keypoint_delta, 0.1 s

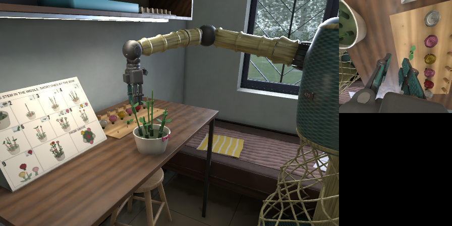R -151 349 1119, 5 100 -4, -56 6 82, 31. Camera 493, 1 34 94, 100 -2 0

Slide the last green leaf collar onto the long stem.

R471531520499502511489499503
